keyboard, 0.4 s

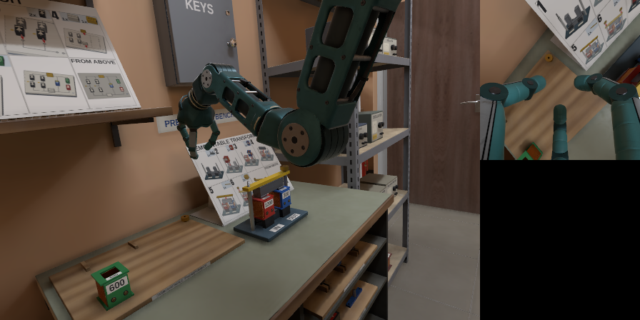R -135 103 762, -18 85 50, 78 43 -46, 42, tips 0 -29 152, 25 15 153, -26 15 153. Base. Camera 1203, -2 20 98, 99 11 0

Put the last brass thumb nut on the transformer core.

> f35
